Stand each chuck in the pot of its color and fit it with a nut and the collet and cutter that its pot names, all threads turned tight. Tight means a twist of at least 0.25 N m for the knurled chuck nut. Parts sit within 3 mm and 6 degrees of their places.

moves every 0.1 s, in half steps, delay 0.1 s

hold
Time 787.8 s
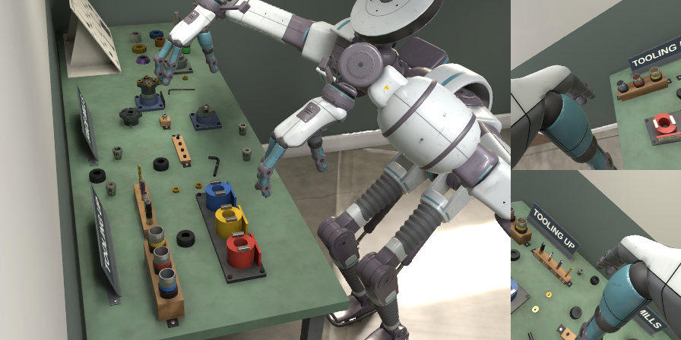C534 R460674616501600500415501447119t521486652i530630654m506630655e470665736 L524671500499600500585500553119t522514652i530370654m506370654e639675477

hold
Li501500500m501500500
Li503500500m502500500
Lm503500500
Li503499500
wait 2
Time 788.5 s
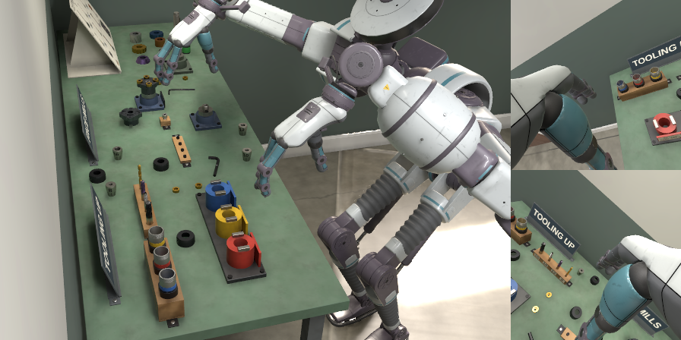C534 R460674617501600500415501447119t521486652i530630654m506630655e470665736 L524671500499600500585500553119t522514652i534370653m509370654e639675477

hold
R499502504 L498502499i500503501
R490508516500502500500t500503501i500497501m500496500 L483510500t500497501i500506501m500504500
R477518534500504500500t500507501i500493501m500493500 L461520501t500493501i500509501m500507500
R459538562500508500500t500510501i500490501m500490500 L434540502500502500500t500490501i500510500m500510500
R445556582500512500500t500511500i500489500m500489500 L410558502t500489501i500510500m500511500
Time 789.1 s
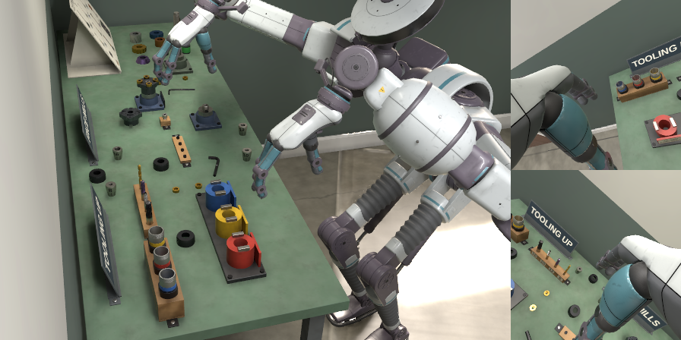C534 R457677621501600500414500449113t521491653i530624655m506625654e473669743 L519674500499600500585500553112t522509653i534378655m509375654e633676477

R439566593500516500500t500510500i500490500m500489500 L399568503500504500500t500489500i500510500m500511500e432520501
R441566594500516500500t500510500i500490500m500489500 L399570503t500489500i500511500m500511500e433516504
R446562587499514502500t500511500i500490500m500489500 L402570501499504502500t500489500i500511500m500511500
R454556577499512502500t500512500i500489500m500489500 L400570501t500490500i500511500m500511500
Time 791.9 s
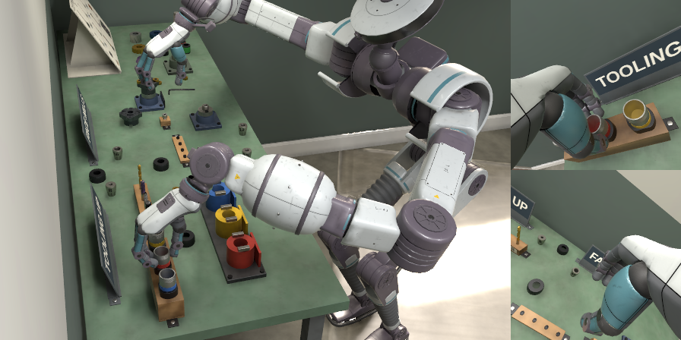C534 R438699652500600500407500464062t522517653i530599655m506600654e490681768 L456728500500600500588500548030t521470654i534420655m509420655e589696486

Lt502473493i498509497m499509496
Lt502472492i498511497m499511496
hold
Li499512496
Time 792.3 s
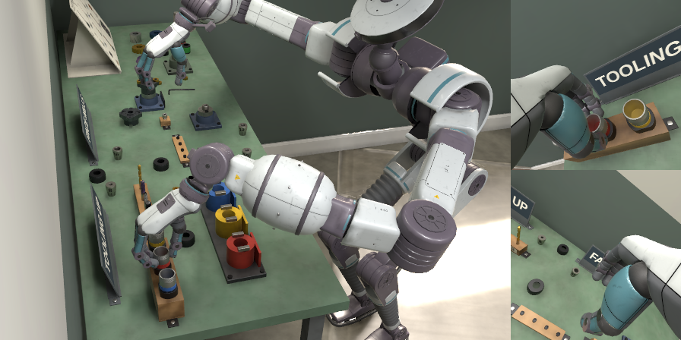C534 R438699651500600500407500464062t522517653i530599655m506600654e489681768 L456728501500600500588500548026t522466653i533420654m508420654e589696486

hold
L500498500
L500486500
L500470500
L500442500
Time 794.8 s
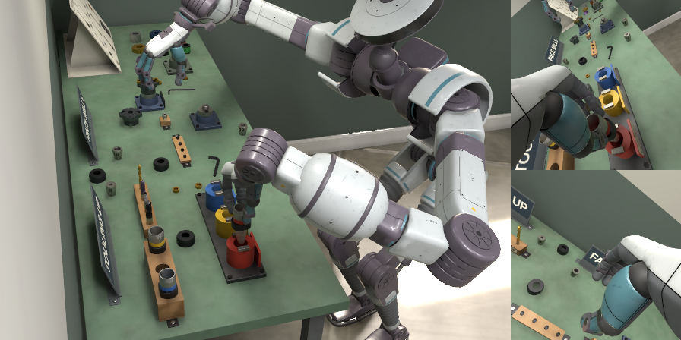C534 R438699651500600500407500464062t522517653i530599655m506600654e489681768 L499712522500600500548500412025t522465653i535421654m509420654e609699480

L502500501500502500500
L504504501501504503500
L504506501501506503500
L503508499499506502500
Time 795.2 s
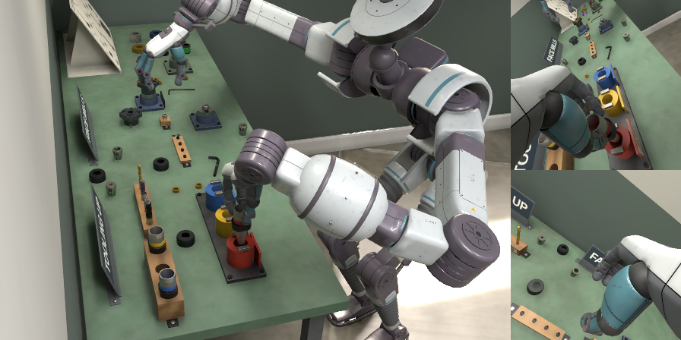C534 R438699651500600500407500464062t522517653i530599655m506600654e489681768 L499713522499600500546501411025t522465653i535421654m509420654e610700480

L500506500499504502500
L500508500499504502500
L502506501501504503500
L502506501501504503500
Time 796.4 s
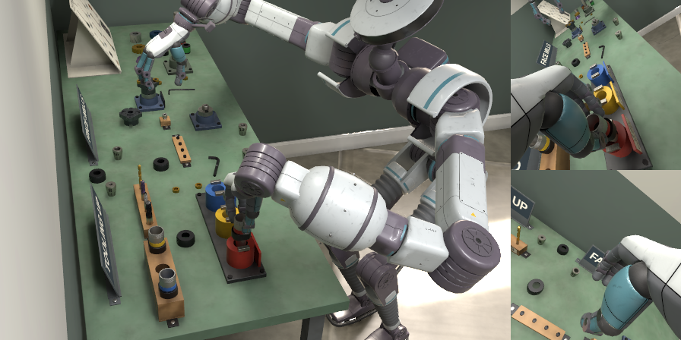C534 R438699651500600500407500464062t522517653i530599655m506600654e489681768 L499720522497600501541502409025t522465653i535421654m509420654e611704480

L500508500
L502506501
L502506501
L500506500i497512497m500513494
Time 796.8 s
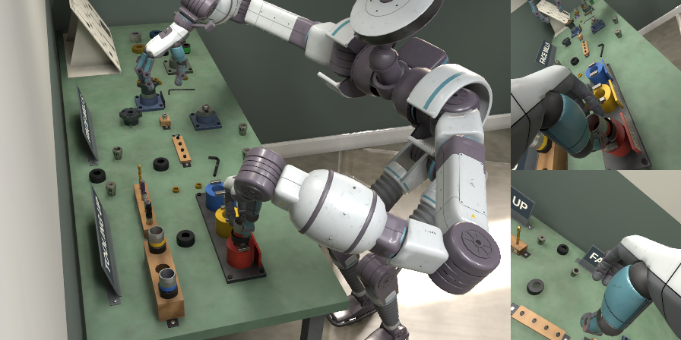C534 R438699651500600500407500464062t522517653i530599655m506600654e489681768 L499722522497600501541502409025t522465653i535421654m509420654e611705480

L500508500
L500508500
L502506501e504498499
L502506501e503494499
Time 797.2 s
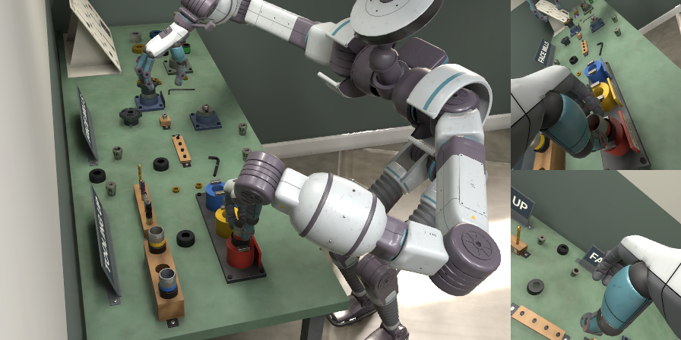C534 R438699651500600500407500464062t522517653i530599655m506600654e489681768 L499724522497600501541502409025t522466653i534421655m509420654e611706480

hold
L499500502
hold
hold
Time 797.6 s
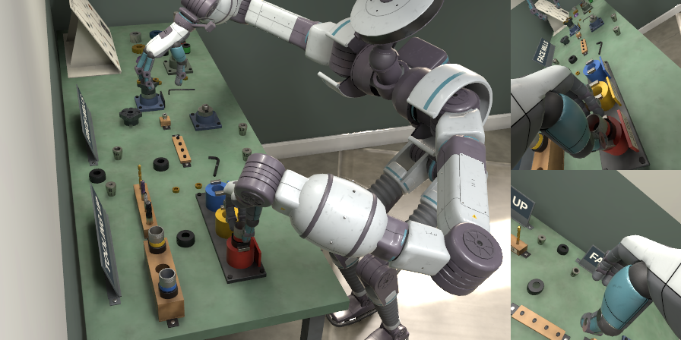C534 R438699651500600500407500464062t522517653i530599655m506600654e489681768 L499725522497600501541502409025t522466653i534421655m509420654e612705480

L500500500t500482495i498509497m500510496
Lt500494499i499503499m500503499
L500498500t500501500i500499500m500499500
L500494500
L500476500i500499500m500499500
L497456497500494500500t500500499i500499500
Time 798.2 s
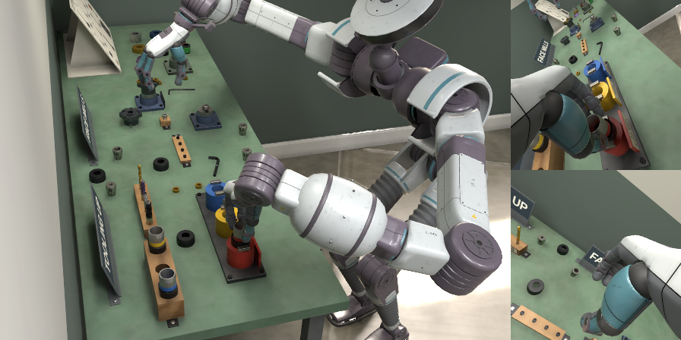C534 R438699651500600500407500464062t522517653i530599655m506600654e489681768 L499725522497600501541502409029t522468653i534419655m509418655e612705480

L481440481498466499500t500502500i500497500m500497500
L461438461498434499500t500506500i500492500m500493500
L440458441500412500500t500509500i500490500m500490500e513464494
L428484428500404500500t500508500i500491500m500492500e510468495
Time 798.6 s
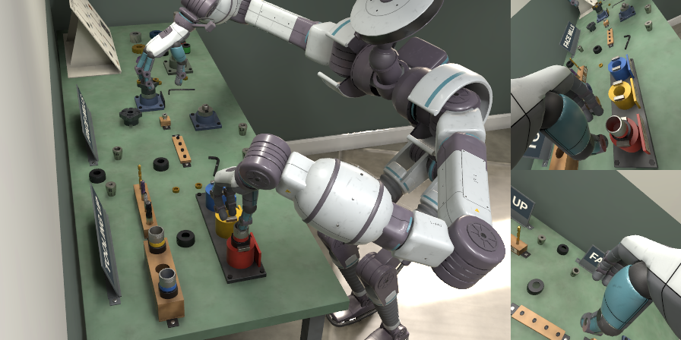C534 R438699651500600500407500464062t522517653i530599655m506600654e489681768 L494713516498600499568501426037t521471653i534414655m509414655e612700479

L424500422500402500500m500495500e496476499
L422506421499402502500e482480502
L422510421499402502500e468482506
L421512423497402501500e452484510
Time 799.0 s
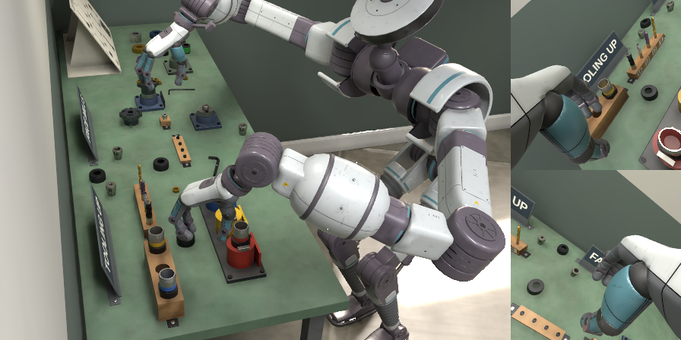C534 R438699651500600500407500464062t522517653i530599655m506600654e489681768 L476713498501600501600499497050t521477653i534407655m509407655e608693480

L426518427497408501500e440490515
L434520436497418503500e439490517
L453522454495444502500
L472522471495472502500
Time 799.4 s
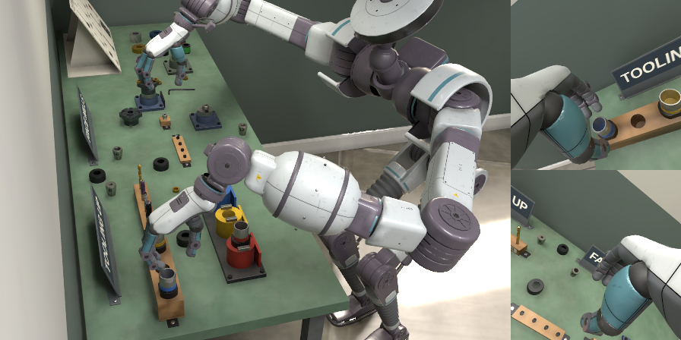C534 R438699651500600500407500464062t522517653i530599655m506600654e489681768 L464716486500600502588499548050t521477653i534407655m509407655e598691482

L489514488497490501500
L498506495497496501500
hold
hold
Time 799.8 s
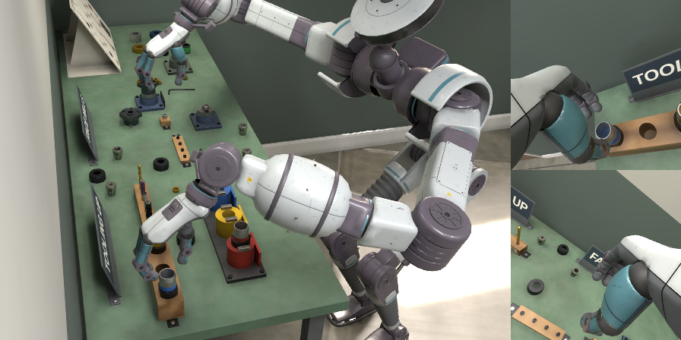C534 R438699651500600500407500464062t522517653i530599655m506600654e489681768 L461718483500600500583500555050t521477653i534407655m509407655e595692483

L500514500t500497500i500502500m500502500
L500526500t500494500i500505500m500505500
L500538500i500505500m500505500
L498540499t500496500i500505500m500505500
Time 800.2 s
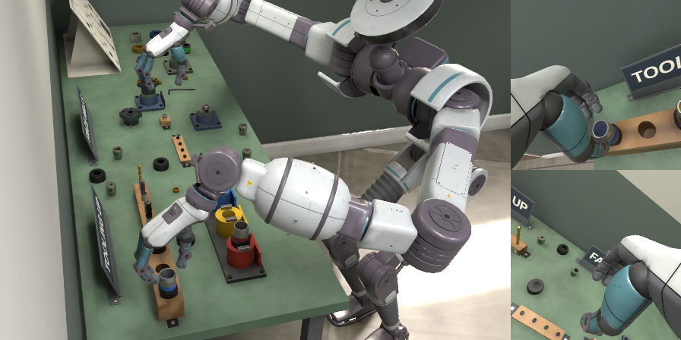C534 R438699651500600500407500464062t522517653i530599655m506600654e489681768 L461723483500600500583500555042t521473653i534411655m509411655e595694483

L498534499t500497500i500505500m500505500
L500524500t500497500i500505500m500505500
Lt500497500i500505500m500505500
Lt500501500i500505500m500505500
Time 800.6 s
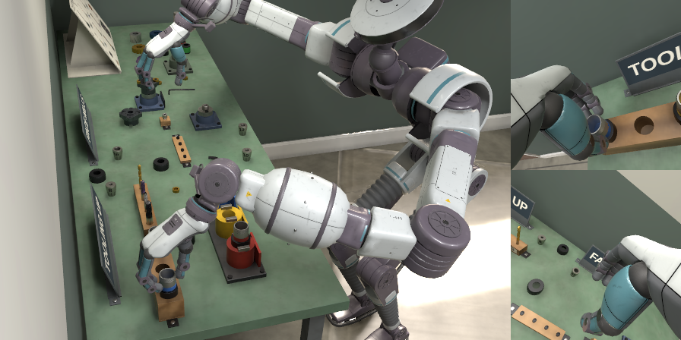C534 R438699651500600500407500464062t522517653i530599655m506600654e489681768 L461728483500600500583500555034t522470653i534416655m509416655e595697483

Li500505500m500505500
Li500506500m500505500
Lt500499500i500501500m500501500
Lt501489498i499504498m500504498
Lt502479495i498508497m499508496
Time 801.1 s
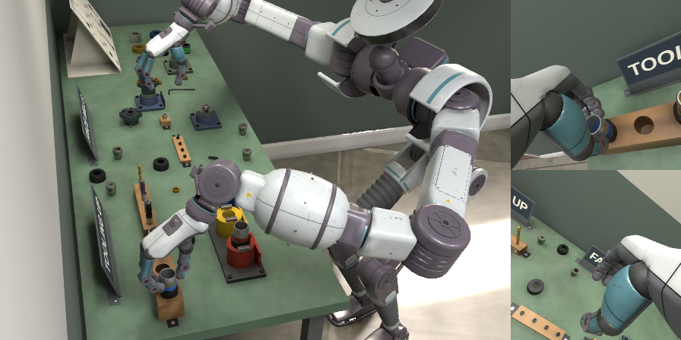C534 R438699651500600500407500464062t522517653i530599655m506600654e489681768 L461728483500600500583500555029t522470653i534421654m509421654e596697483

Lt502474493i498512496m499511495
L500500500m499511495
Lt502476493i499513496m500511495
L500496500
L500484500i498513496m500511496
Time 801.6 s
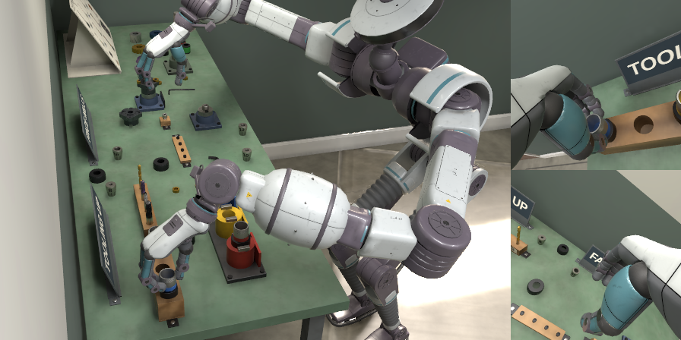C534 R438699651500600500407500464062t522517653i530599655m506600654e489681768 L461728483500600500583500555026t521468653i534421654m508422654e596697483

L500466500e494478500
L499436502e491466501
L502410507500504500500e489460502
L509404535500518500500e496466501
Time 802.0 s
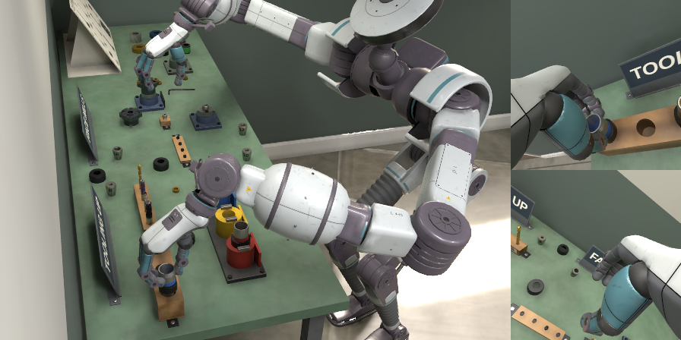C534 R438699651500600500407500464062t522517653i530599655m506600654e489681768 L461722483500600500583500555026t521468652i534421654m509422654e595694483

L516418567500534500500e505472498
L524444600500550500500e515486495
L529466621501560498500e512498496
L532486630501564498500e510508497
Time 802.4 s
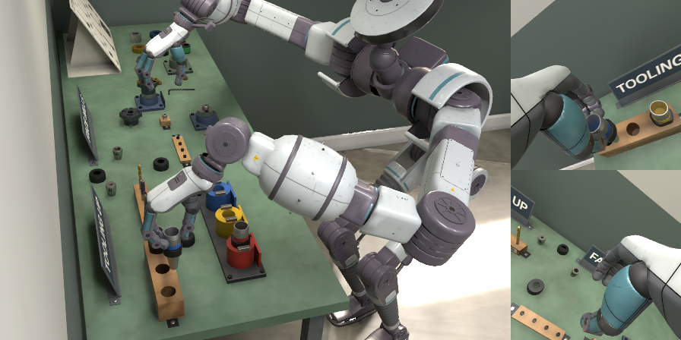C534 R438699651500600500407500464062t522517653i530599655m506600654e489681768 L465705499500600499595501530026t521467652i534421654m509422654e596688483

L532492632503566499500e500512500
L534496633503566499500e490514503
Re502494501 L533496635503566499500e485514505
L533494635503566499500e473512510
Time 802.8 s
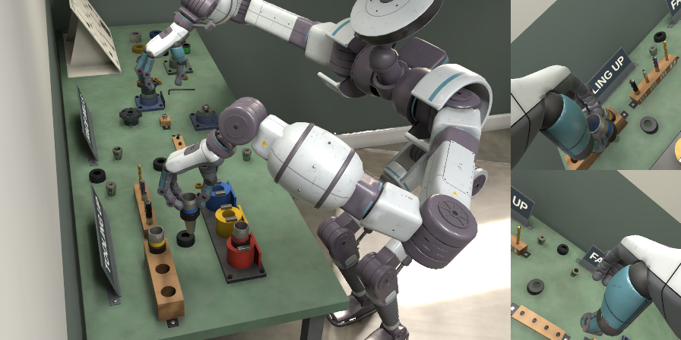C534 R438699651500600500407500464062t522517653i530599655m506600654e490681768 L471704526500600499599500483026t521467652i534421654m509422654e595691483

L533494635503566499500e463514514
L531498634503566497500e453516519
L530500632503566497500e445516523
L530514625503562499500e444522525
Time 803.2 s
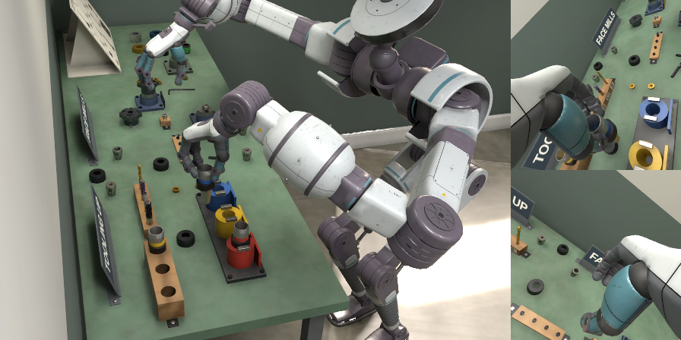C534 R438699651500600500407500464062t522517653i530599655m506600654e490680768 L478704554499600499580500440026t521467652i534421654m509422654e586693487

L528526614503554499500e446528527
L518538574503536499500e468530518
L509548535501518498500e488528509
L503538510501506498500
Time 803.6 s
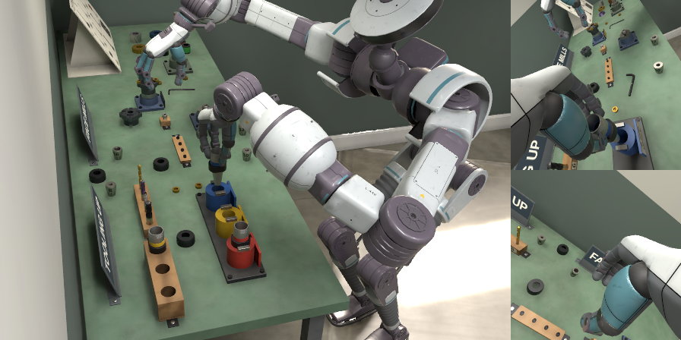C534 R438699652500600500407500464062t522517653i530599655m506600654e490681768 L482709573499600499557500418026t521467652i534421654m509422654e579698490

L501522503
hold
hold
hold
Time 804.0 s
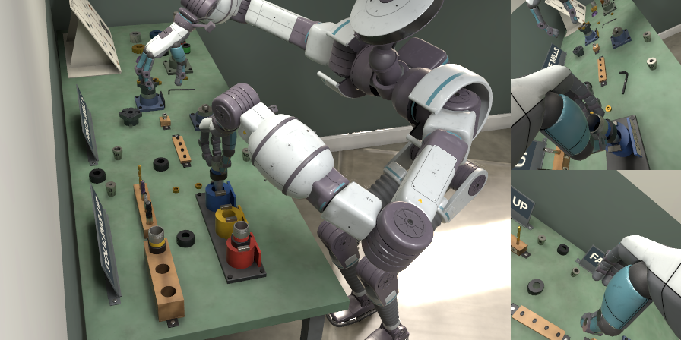C534 R438699651500600500407500464062t522517653i530599655m506600654e490681768 L482715574500600500555500416026t521467652i534421654m509422654e579701490

hold
L502498501
L499502502502498501500
L499504504502496501500
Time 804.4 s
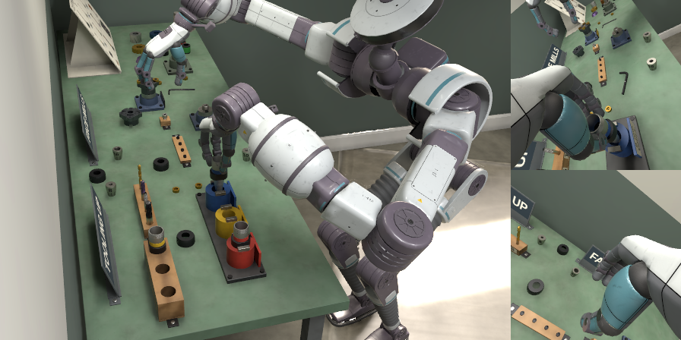C534 R438699651500600500407500464062t522517653i530599655m506600654e490681768 L482715574500600500555500417026t521467652i534421654m509422654e579701490

L499506504500496500500
L501508503499496502500
L502508501499496502500t504476494
L502508501499494502500
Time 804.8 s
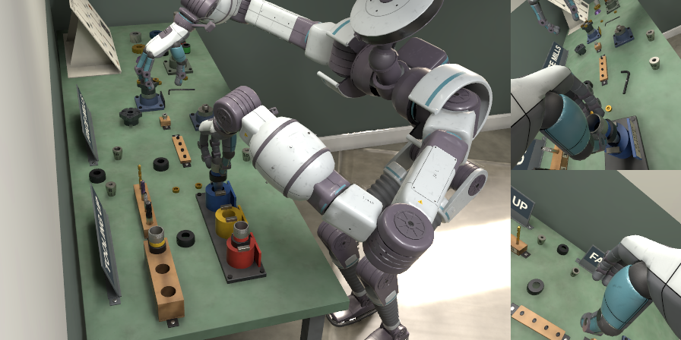C534 R438699651500600500407500464062t522517653i530599655m506600654e490681768 L482717575499600500558501418026t521467652i534421654m509422654e580702490

L500508500501494503500
L500508500
L501508498500496500500
L502508501500494500500
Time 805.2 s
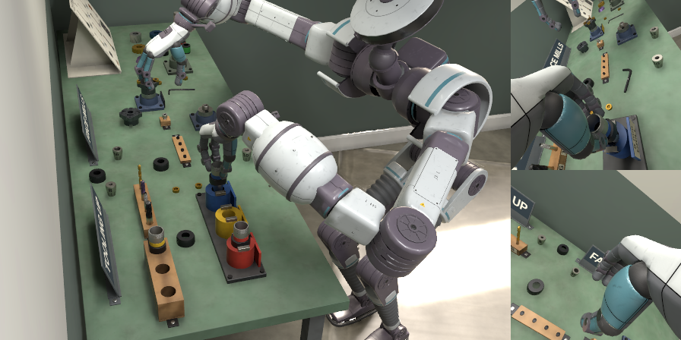C534 R438699651500600500407500464062t522517653i530599655m506600654e490681768 L482720575498600500561501421026t522467653i534421654m509422654e582704490

L502508501
L502508501
L500508500
L500508500
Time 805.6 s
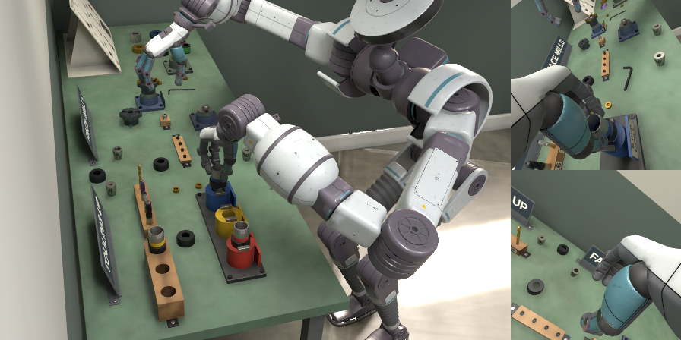C534 R438699651500600500407500464062t522517653i530599655m506600654e490681768 L482722575498600501562502422026t522467653i534421654m509422654e583705489

L500508500
L502508501
L502510501
L500496500
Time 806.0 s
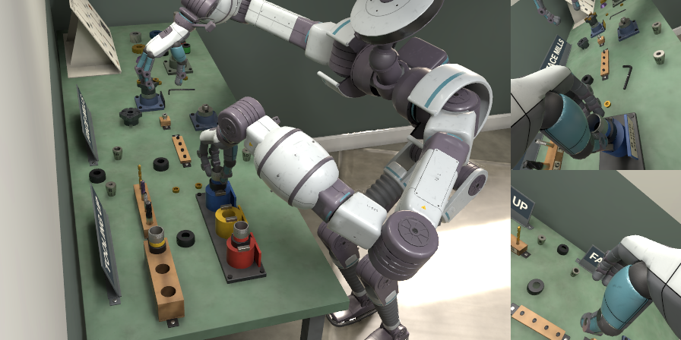C534 R438699651500600500407500464062t522517653i530599655m506600654e490681768 L482723575498600501562502422026t522467653i534421654m509422654e583706489

hold
hold
hold
hold
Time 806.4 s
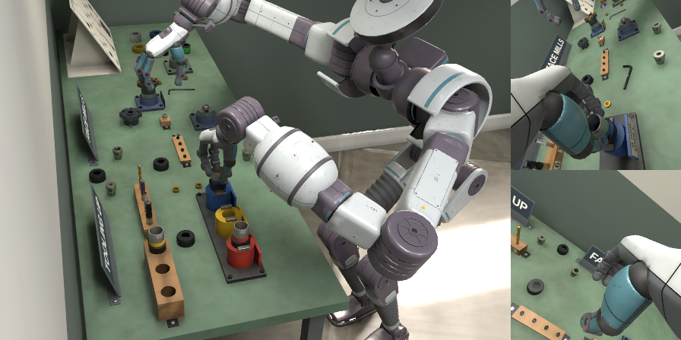C534 R438699651500600500407500464062t522517653i530599655m506600654e490681768 L482723575498600501562502422026t522467653i534421654m509422654e583706490

hold
L501496503
L501492503
hold
L500492500
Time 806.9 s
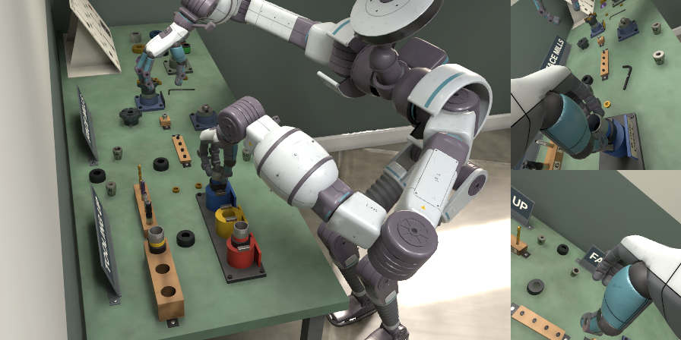C534 R438699651500600500407500464062t522517653i530599655m506600654e490681768 L482723575498600500562502422026t522467653i534421654m509422654e583706490

hold
hold
hold
L500498500500502500500
L498502499500504500500
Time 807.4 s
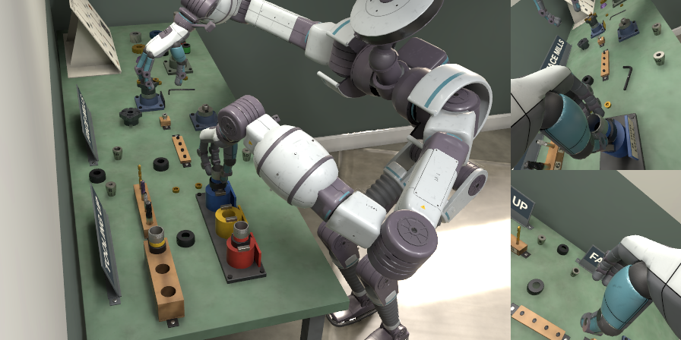C534 R438699651500600500407500464062t522517653i530599655m506600654e490681768 L482723575498600500562502422026t522467653i534421654m509422654e583706490

L498504499500504500500
L500506500501504498500
L500508500499504497500
L500496500500500500500
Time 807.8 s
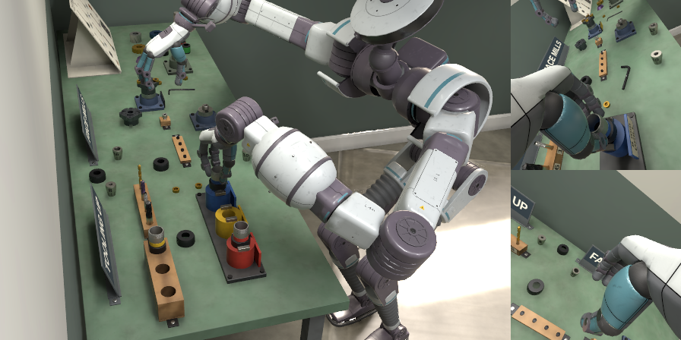C534 R438699651500600500407500464062t522517653i530599655m506600654e490681768 L482723575499600501560501420026t522467653i534421654m509422654e582706490

L500496500500500500500
Lt502476493m500510496
hold
hold
